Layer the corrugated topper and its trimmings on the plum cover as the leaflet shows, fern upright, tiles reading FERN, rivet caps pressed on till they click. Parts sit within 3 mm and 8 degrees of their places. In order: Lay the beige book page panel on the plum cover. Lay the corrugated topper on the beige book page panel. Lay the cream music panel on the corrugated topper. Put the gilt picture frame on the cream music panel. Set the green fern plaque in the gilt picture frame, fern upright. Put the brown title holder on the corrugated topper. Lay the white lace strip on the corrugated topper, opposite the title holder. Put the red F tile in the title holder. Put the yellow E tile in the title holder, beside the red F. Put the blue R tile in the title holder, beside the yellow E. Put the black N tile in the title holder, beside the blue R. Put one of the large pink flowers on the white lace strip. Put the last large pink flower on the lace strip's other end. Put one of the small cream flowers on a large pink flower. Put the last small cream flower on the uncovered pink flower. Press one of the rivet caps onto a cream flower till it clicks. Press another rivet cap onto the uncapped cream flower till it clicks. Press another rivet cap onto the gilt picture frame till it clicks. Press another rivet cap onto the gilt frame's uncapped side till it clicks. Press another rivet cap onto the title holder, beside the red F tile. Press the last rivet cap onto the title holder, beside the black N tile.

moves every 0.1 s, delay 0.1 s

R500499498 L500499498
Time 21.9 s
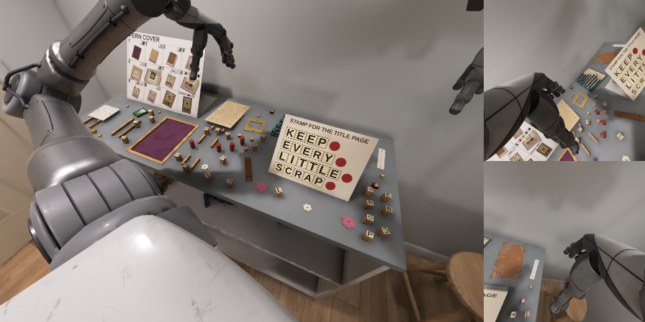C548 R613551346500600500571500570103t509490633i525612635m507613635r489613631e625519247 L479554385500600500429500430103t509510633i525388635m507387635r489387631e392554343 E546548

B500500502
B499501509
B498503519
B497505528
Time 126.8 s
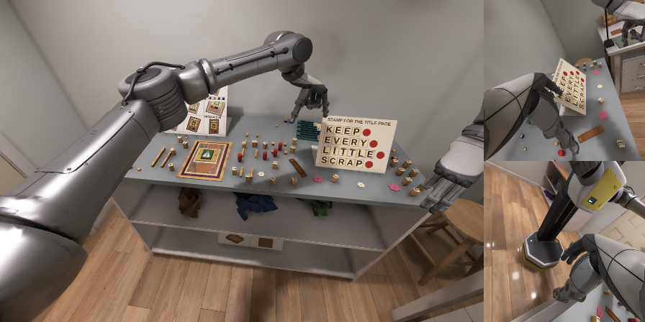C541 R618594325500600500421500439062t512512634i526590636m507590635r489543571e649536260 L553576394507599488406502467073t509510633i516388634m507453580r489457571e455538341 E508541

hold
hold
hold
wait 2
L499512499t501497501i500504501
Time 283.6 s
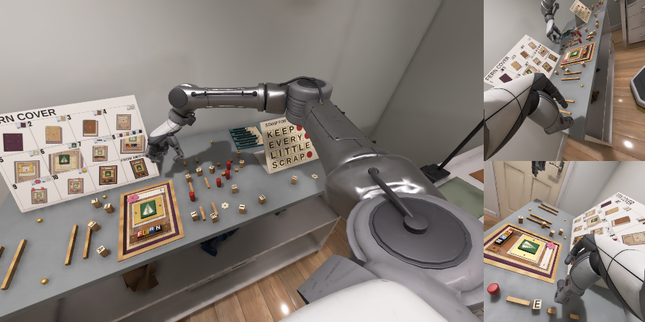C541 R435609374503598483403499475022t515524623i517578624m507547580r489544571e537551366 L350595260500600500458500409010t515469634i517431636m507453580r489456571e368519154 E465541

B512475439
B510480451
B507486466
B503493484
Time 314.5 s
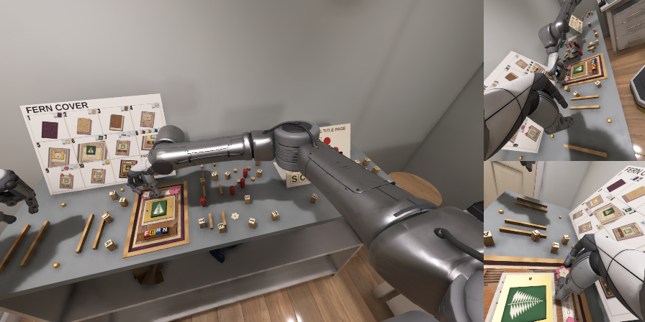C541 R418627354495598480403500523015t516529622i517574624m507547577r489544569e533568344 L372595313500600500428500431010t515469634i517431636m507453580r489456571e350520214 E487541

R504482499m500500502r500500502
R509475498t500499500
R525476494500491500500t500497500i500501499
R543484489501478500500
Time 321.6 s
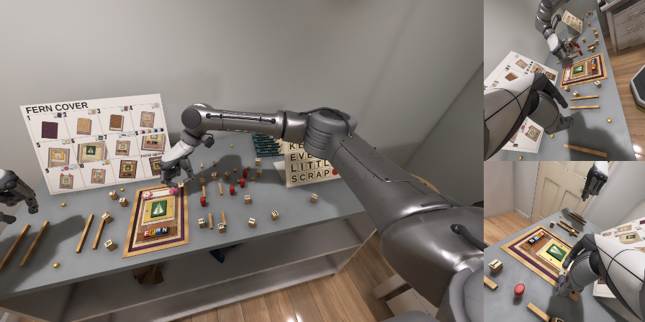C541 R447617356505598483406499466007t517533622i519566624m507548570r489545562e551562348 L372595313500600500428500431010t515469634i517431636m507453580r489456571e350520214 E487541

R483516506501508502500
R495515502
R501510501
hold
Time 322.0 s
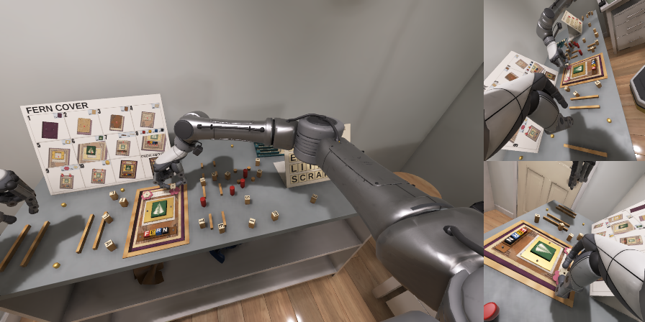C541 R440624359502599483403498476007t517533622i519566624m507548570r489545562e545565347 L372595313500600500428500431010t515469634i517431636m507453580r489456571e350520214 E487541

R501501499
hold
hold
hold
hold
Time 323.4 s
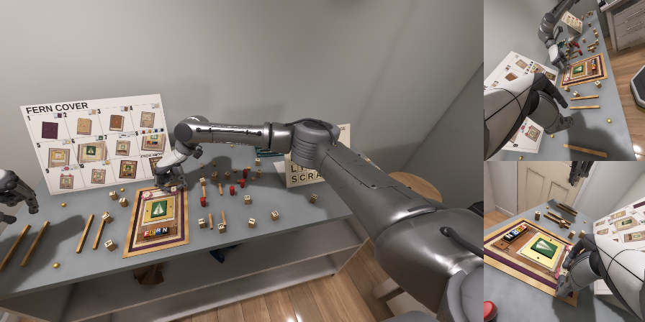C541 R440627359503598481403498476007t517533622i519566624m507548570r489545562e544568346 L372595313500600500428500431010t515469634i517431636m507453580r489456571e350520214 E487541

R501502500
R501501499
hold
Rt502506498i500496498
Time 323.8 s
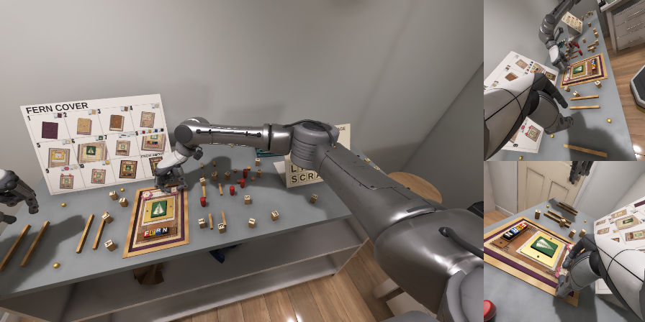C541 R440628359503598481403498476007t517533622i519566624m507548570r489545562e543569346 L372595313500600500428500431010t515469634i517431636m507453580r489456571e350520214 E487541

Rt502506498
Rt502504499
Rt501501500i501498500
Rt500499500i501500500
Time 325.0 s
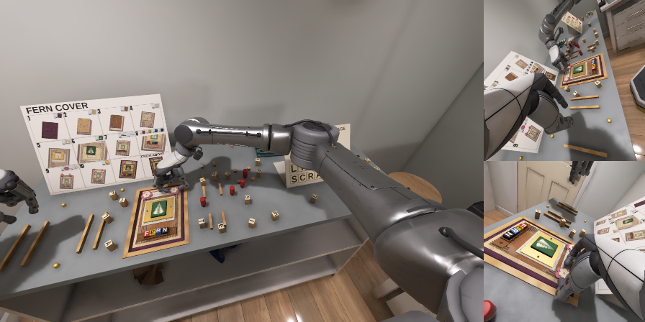C541 R440628359503598481403498476016t516527622i517573623m507547577r489544569e543569346 L372595313500600500428500431010t515469634i517431636m507453580r489456571e350520214 E487541

R502497499r500500501
R502494499
R501490499
R501487499
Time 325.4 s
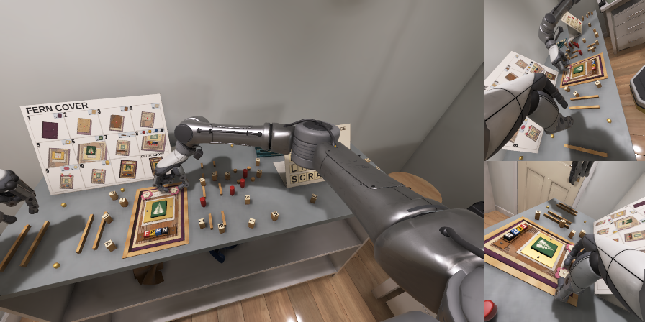C541 R440627359503598481403498476016t516528622i518573623m507547580r489543571e544568346 L372595313500600500428500431010t515469634i517431636m507453580r489456571e350520214 E487541

R501483499
R501480499
R501477499e499486502
R501476499e499485502
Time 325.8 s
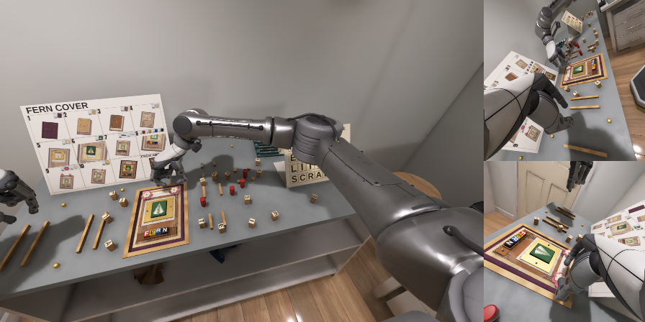C541 R440619359502598481403498476016t516528622i518573623m507547580r489543571e544563347 L372595313500600500428500431010t515469634i517431636m507453580r489456571e350520214 E487541

R501483499
hold
hold
hold
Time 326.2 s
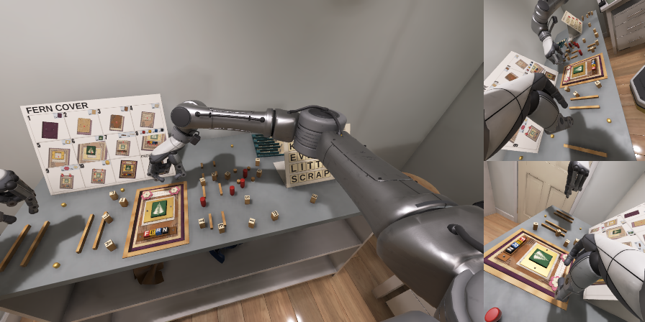C541 R440615359503598481403498476016t516528622i518573623m507547580r489543571e545561347 L372595313500600500428500431010t515469634i517431636m507453580r489456571e350520214 E487541

hold
Rt499498503i499505505
Rt497488510i498517511
Rt495473512i499529511
Rt494469507i500530504
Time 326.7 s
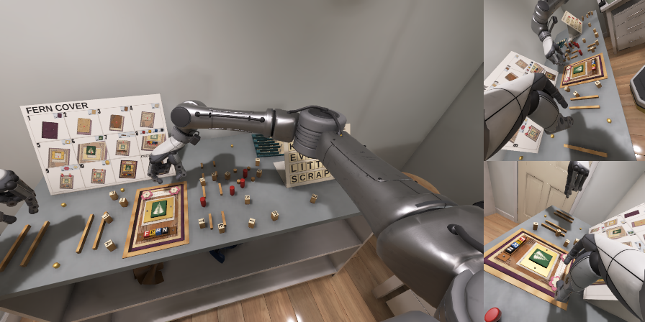C541 R440615359503598481403498476030t514520630i516587633m507547580r489543571e545561347 L372595313500600500428500431010t515469634i517431636m507453580r489456571e350520214 E487541

Rt496475501i501519500
hold
Ri500502500
hold
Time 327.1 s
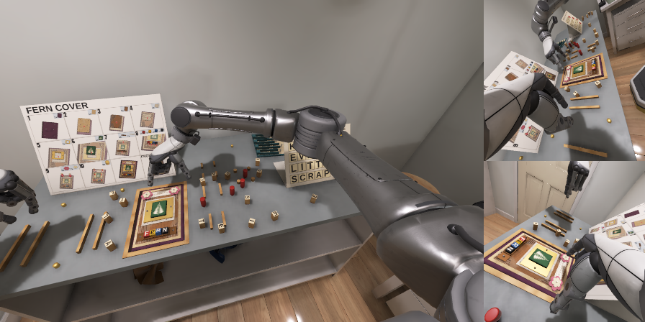C541 R440615359503598481403498476072t509491633i516612634m507547580r489543571e545561347 L372595313500600500428500431010t515469634i517431636m507453580r489456571e350520214 E487541

Rt500499500
R501499498500501500500t501505501i500499501
R502499488501505500500t501509501i500496501
R503499476502510500500t502511501i500493501
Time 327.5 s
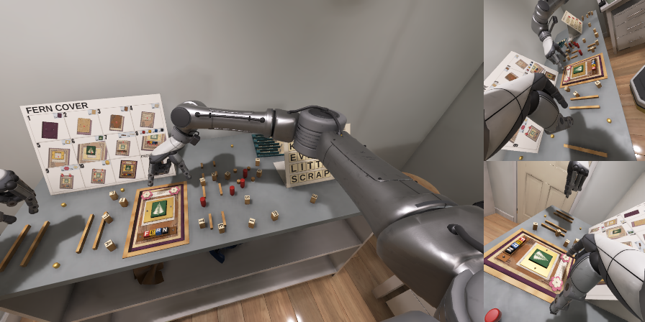C541 R440615358502598481403498477069t509493634i516611635m507547580r489543571e545561347 L372595313500600500428500431010t515469634i517431636m507453580r489456571e350520214 E487541

R504499467504519499500t502510500i500491501
R504499463506528499500t502510500i500490500
R503500462506532500500t502510500i500490500
R502500463505533500500t502510500i500490500
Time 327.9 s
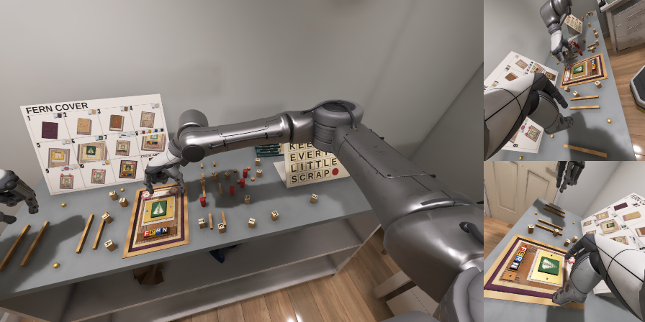C541 R441615345499599488400500508050t511507634i516598636m507547580r489543571e553557348 L372595313500600500428500431010t515469634i517431636m507453580r489456571e350520214 E487541

R502500466505534499500t502511500i500490500
R501500467506534498500t502510500i500489500
R501501466506533497500t501509500i500489500
R501502466505529496500t501508500i500489500
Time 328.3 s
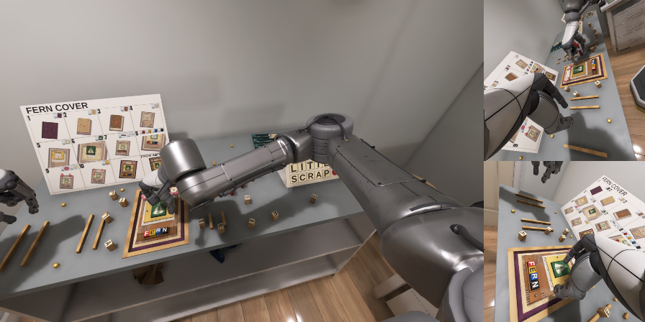C541 R441615332497600496416499554030t513520634i516585636m507547580r489543571e551564347 L372595313500600500428500431010t515469634i517431636m507453580r489456571e350520214 E487541

R501506475503519497500t501507500i500494500
R501509485501509498500t500501500i500494500
R502508493t500502500
R502504497i500495499
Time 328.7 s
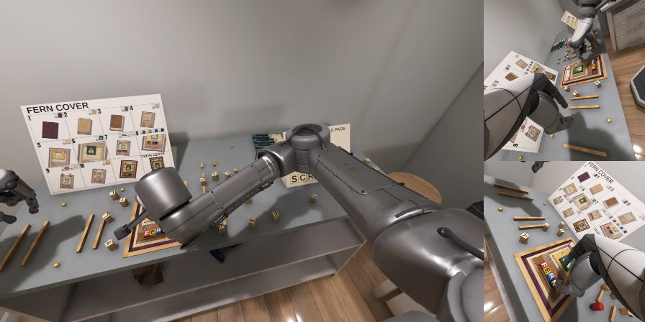C541 R442618323499600500431500572019t514526634i516576636m507547580r489543571e540570345 L372595313500600500428500431010t515469634i517431636m507453580r489456571e350520214 E487541

Rt501507499i501492498m500500497r500500498
Rt500501500i499500500m499500500r500500501
Rm500500501r500500501
Ri499504501m500500502
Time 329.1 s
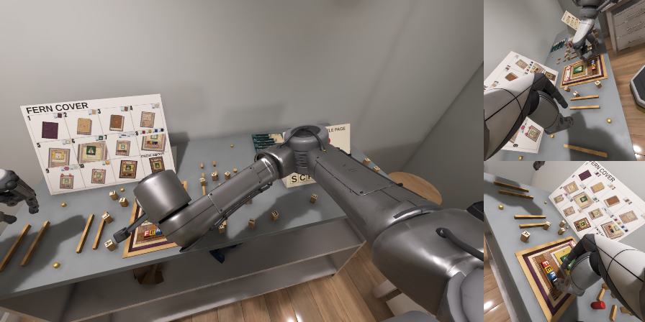C541 R442618323500600500430500572015t515529634i516573635m507547580r489543571e540571345 L372595313500600500428500431010t515469634i517431636m507453580r489456571e350520214 E487541

Ri500501500
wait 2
R495505496
R490511494
R489513493
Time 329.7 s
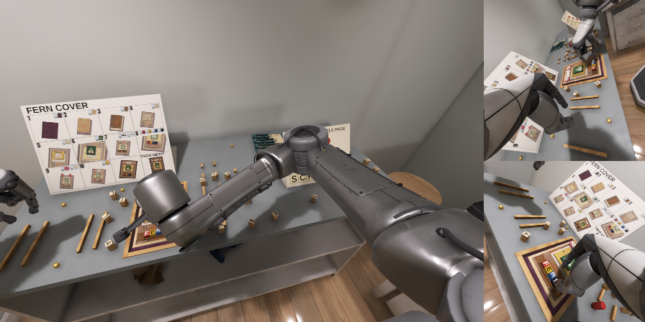C541 R440620322500600500430500572016t515528634i516574635m507547580r489543571e537573344 L372595313500600500428500431010t515469634i517431636m507453580r489456571e350520214 E487541

R492512495
R496510497
R499508499
R501504500
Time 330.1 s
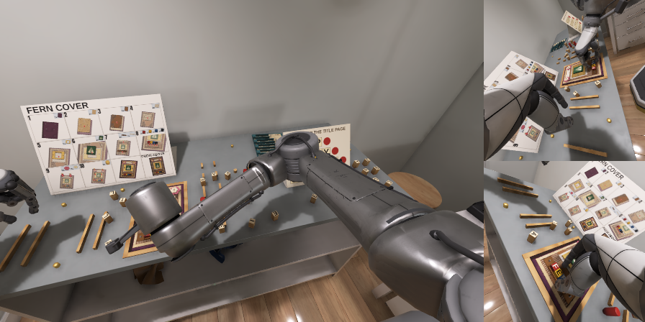C541 R437624320500600500430500572016t515528634i516574635m507547580r489543571e535575343 L372595313500600500428500431010t515469634i517431636m507453580r489456571e350520214 E487541

R501501501
R500499502
hold
R501499501
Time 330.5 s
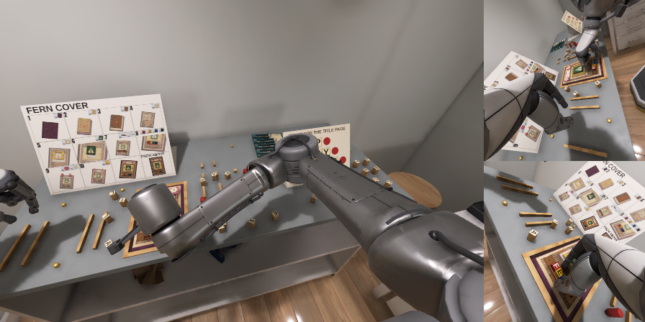C541 R436626321500600500430500572016t515528634i516574635m507547580r489543571e535576343 L372595313500600500428500431010t515469634i517431636m507453580r489456571e350520214 E487541

R501499501
hold
hold
hold
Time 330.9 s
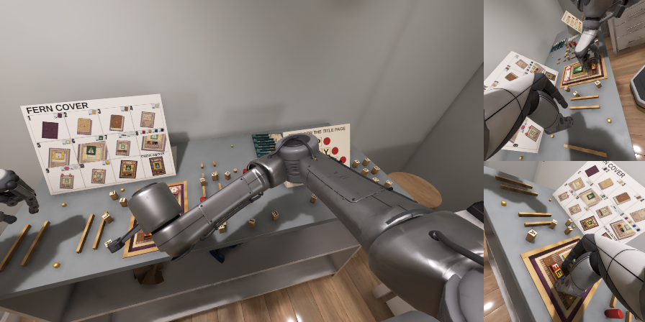C541 R436626322500600500430500572017t515527634i516574635m507547580r489543571e535576343 L372595313500600500428500431010t515469634i517431636m507453580r489456571e350520214 E487541

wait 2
R501499498t500501500e497497500
R502499496
R502498496
R502495496500500499500
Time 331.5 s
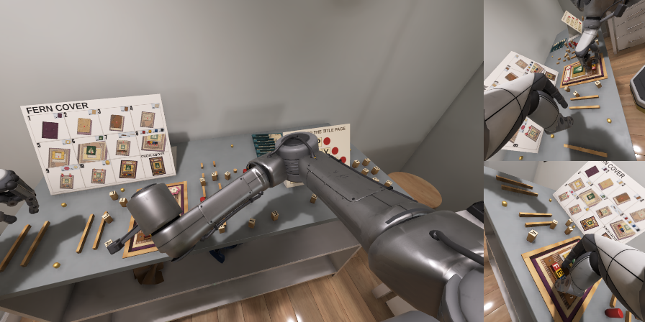C541 R437626321500600500431500572016t515528634i516574635m507547580r489543571e535575343 L372595313500600500428500431010t515469634i517431636m507453580r489456571e350520214 E487541

R502492498
R507489501
R512488504
R513489505
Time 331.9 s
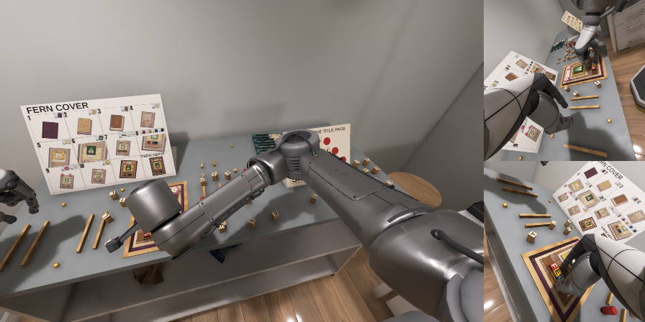C541 R438622321501600500431501572016t515528634i516574635m507547580r489543571e535574343 L372595313500600500428500431010t515469634i517431636m507453580r489456571e350520214 E487541

R511492504
R507495503
R503497501500500501500
hold
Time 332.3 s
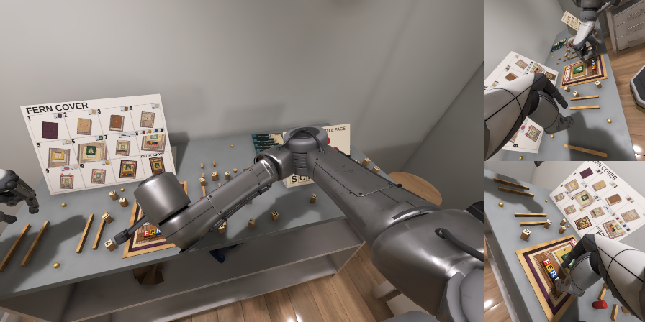C541 R442620323501600500431501572016t515528634i516574635m507547580r489543571e539572345 L372595313500600500428500431010t515469634i517431636m507453580r489456571e350520214 E487541

hold
hold
R501489499
R501481499e497485503
R501484499
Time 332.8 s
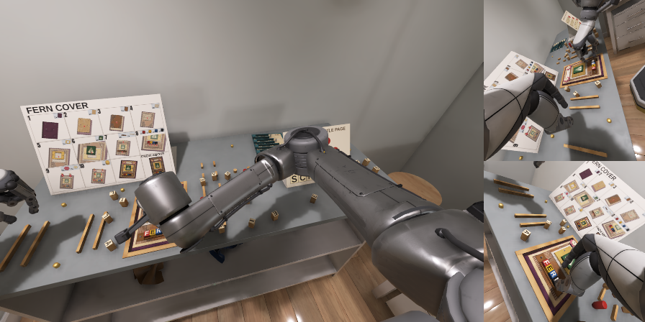C541 R441617323500600500430500572016t515528634i516574635m507547580r489543571e539569345 L372595313500600500428500431010t515469634i517431636m507453580r489456571e350520214 E487541

hold
hold
hold
Rt500498500i500502500
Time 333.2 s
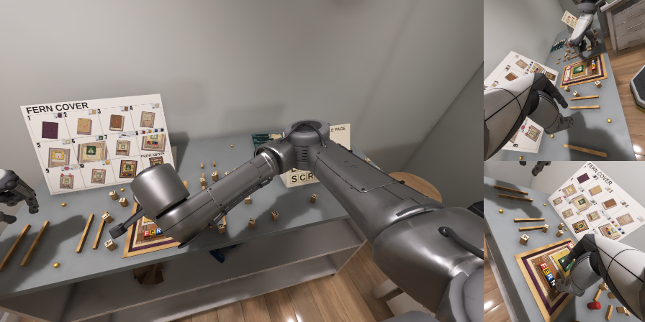C541 R441614323500600500430500572016t515528634i516574635m507547580r489543571e539568346 L372595313500600500428500431010t515469634i517431636m507453580r489456571e350520214 E487541

Rt498491502i499511502
Rt496480502i499520502
Rt495469499i499530499
Rt496475498i500521498
Ri501514498
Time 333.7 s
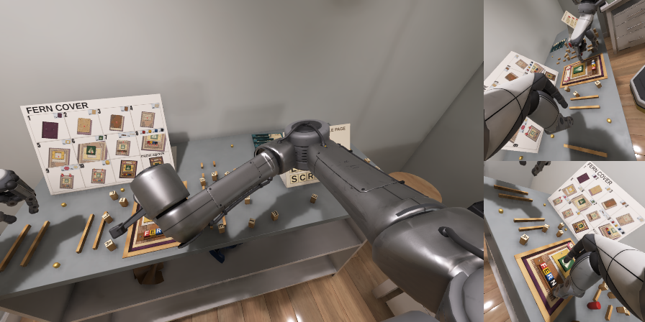C541 R442614323500600500430500572055t511502636i515601637m507547580r489543571e539568346 L372595313500600500428500431010t515469634i517431636m507453580r489456571e350520214 E487541

Rt499492498i501506499
Ri501505499
hold
R501492499t501504500i500497500
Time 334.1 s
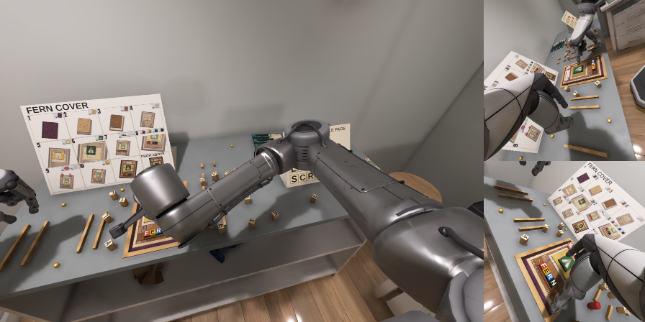C541 R442615323500600500430500572071t509491633i516610635m507547580r489543571e539568346 L372595313500600500428500431010t515469634i517431636m507453580r489456571e350520214 E487541

R501479499t501508501i500492501
R501459500t502511501i500490501
R501438500t502510500i500490500
R501424499t502510498i500490498e494446504
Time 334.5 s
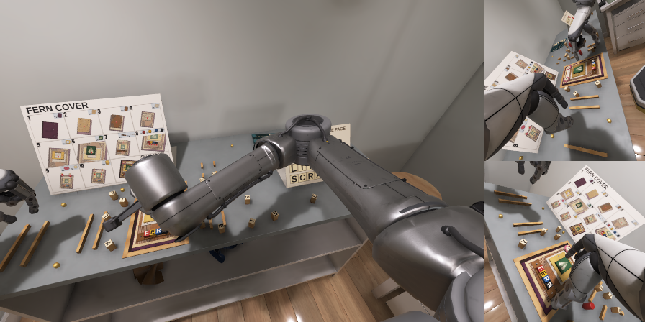C541 R441606323500600500430500572060t510498634i516603636m507547580r489543571e539563346 L372595313500600500428500431010t515469634i517431636m507453580r489456571e350520214 E487541

R501418498500501499500t502510495i500490494
R502416499500502499500t503510492i500490491
R504416501500503500500t503510490i500491490
R516426507500504500500t502510493i500491494
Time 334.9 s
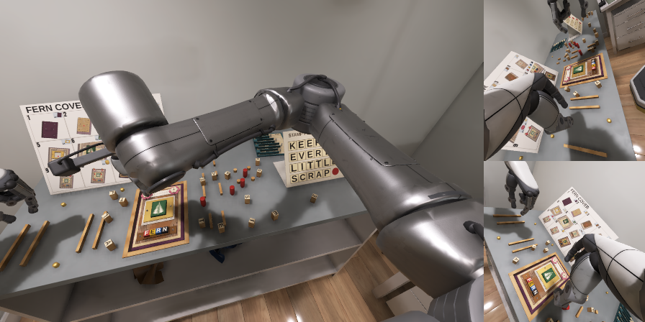C541 R442573323500600500432500573039t513513629i517588630m507547580r489543571e537540347 L372594313500600500428500431010t515469634i517431636m507453580r489456571e350520214 E487541

R536444518500504500500t502510497i501491498
R555466528500504500500i501490499
R568484536500504500500i501495500
R573496539500504499500t500503500i500495500
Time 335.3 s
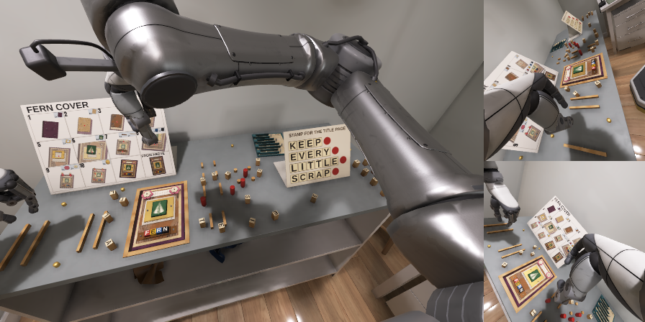C541 R455549330499600500436499577021t515524623i517576624m507547580r489543571e549526347 L372595313500600500428500431010t515469634i517431636m507453580r489456571e351520214 E487541

R574500540500505499500t500503499i500496500
R573501539500505499500t501504500
R574501539500505499500t501505500i500498500
R574501539500505499500t500501500
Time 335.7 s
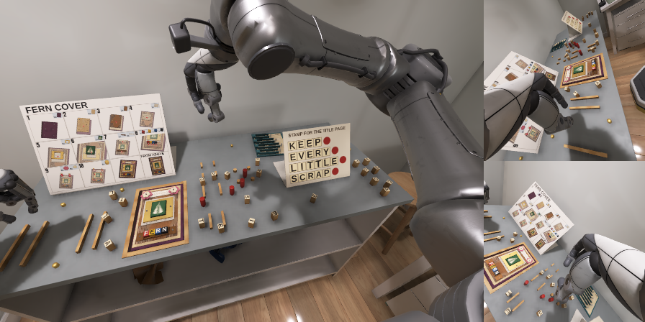C541 R484548346499600500441499580014t516528622i518571624m507547580r489543571e581531344 L372594313500600500428500431010t515469634i517431636m507453580r489456571e350520214 E487541

R574500539500505499500t500503499i501495499m500500498r500500498
R574500539500506499500t500502500i500499500m499500500r499500500
R574500539500506499500t500503500i500498499m499500500r500500499e553503463
R574500539500506499500t500501500i500502500m500500501r500500501e547500462
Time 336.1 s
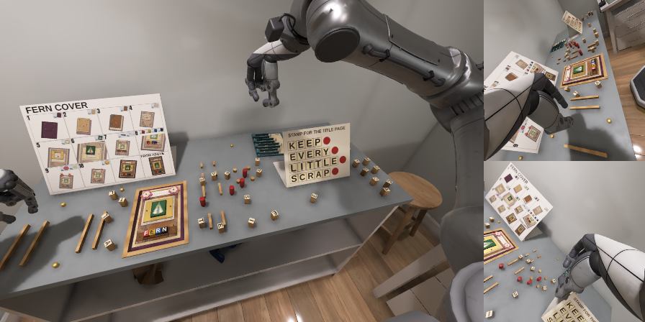C541 R514548363499600500447500585009t517532622i518568623m507547579r489543570e608536331 L371594313500600500428500431010t515469634i517431636m507453580r489456571e350520214 E487541

R574500539501506499500
R573500539501505500500t500499500
R573500538501505500500
R573499538501506499500
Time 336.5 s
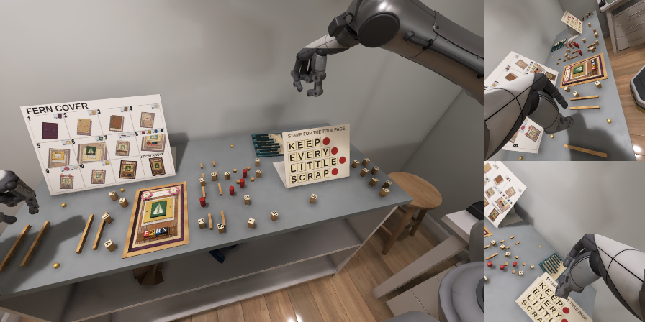C541 R544549380499600500453500588009t517533622i518569623m507547580r489543571e626536316 L371595313500600500428500431010t515469634i517431636m507453580r489456571e350520214 E487541

R573500539501506499500
R572500539500505499500
R572500538500505499500
R572500538501506499500
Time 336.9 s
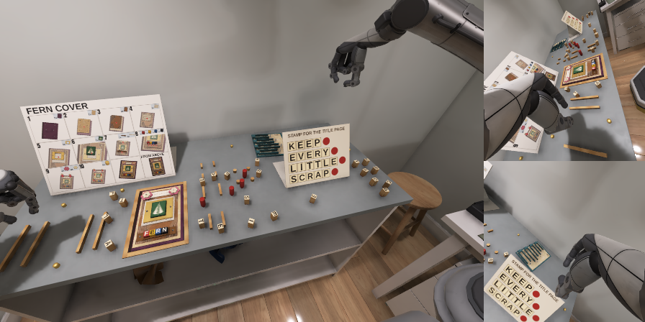C541 R575549397499600500460500592010t517532622i518570623m507547580r489543571e632536309 L371595313500600500428500431010t515469634i517431636m507453580r489456571e350520214 E487541

R571500539501506499500
R569505538501505499500
R565514536501504499500e483503522
R552532528501504499500
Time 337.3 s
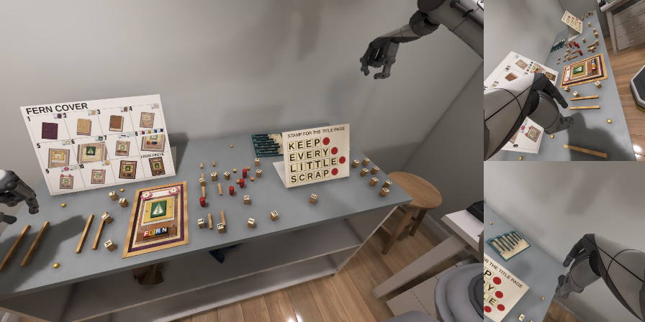C541 R605550414499600500467500594010t517532622i518570623m507547580r489543571e629537313 L371595313500600500428500431010t515469634i517431636m507453580r489456571e349520214 E487541

R531553517501505499500
R514570508501505498500
R504579502501504498500
R499583500
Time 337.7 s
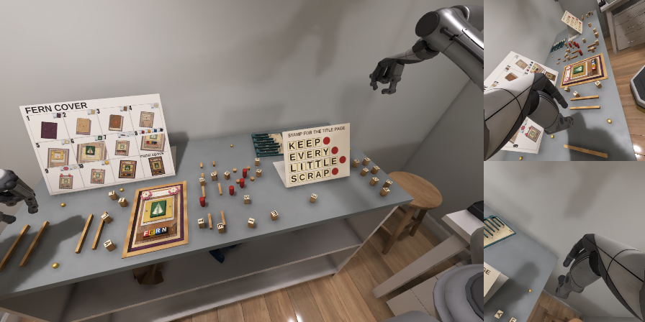C541 R621569422499600500472500596010t517532622i518570623m507547580r489543571e628543314 L371594313500600500428500431010t515469634i517431636m507453580r489456571e350520214 E487541

R497583499501502500500e506534492
R498578499e502532495
R498570499e498530499
R498556499
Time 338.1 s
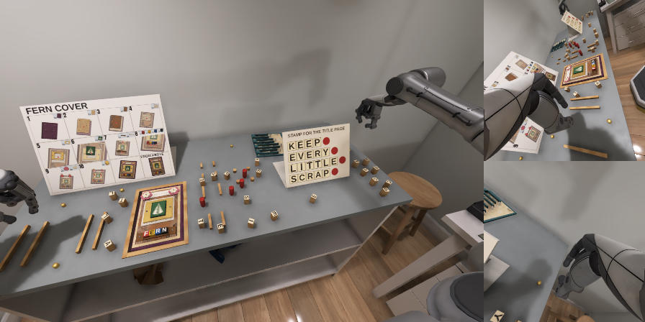C541 R621603423500600501475499597010t517532622i518570623m507547580r489543571e631557310 L371595313500600500428500431010t515469634i517431636m507453580r489456571e349520214 E487541

R498539498
R499521498
R499510498
hold
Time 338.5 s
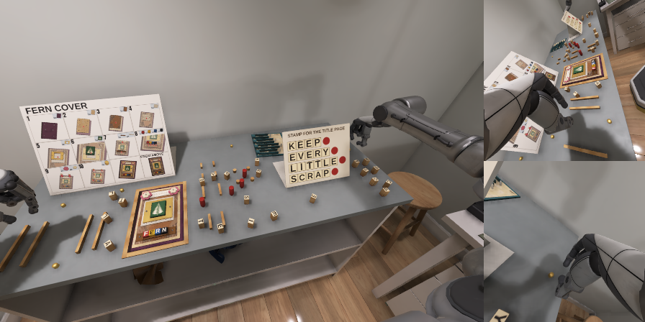C541 R620622422500600501475499597010t517532622i518570623m507547580r489543571e630565310 L371595313500600500428500431010t515469634i517431636m507453580r489456571e349520214 E487541

hold
hold
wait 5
R498499499
hold
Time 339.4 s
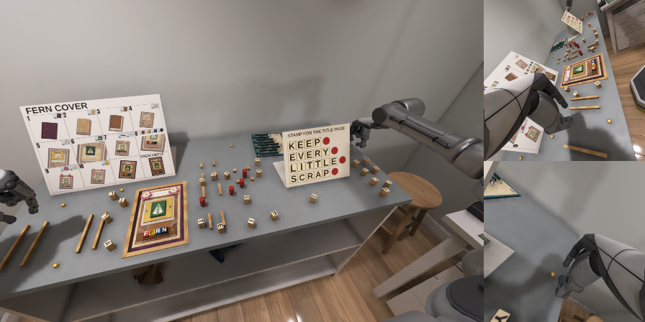C541 R620622422500600501475499597010t517532622i518570623m507547580r489543571e630566310 L371595313500600500428500431010t515469634i517431636m507453580r489456571e349520214 E487541

hold
hold
R496508498
R492517497
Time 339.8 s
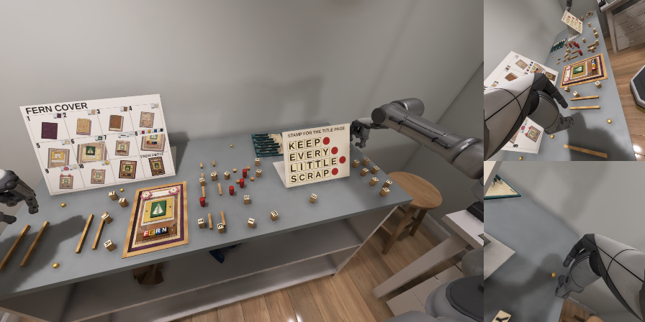C541 R620622422500600501476499597010t517532622i518570623m507547580r489543571e630566310 L371595313500600500428500431010t515469634i517431636m507453580r489456571e349520214 E487541

R493519497
R496514498
R499507499
R500503499
